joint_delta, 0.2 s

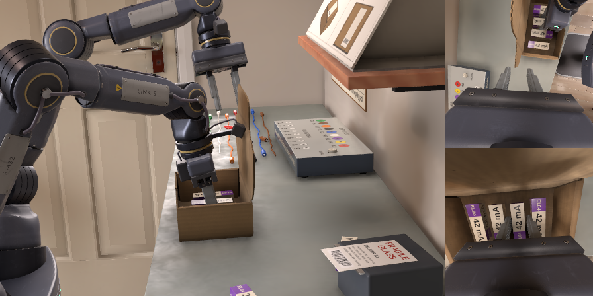R joints -26 34 7 85 -30 64 43, 508 -26 24, 21 0 -98, 0 -100 0, 32. L joints -19 31 -15 49 6 93 -82, 560 156 196, 14 -33 -93, -99 -6 -13, 35. Torso joints 289. Base. Camera 449 -1258 483, 6 96 -26, 100 -8 -5

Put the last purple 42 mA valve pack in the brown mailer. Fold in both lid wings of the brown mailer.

R499498500503500500501502 L516523511465510517465500 B500500500
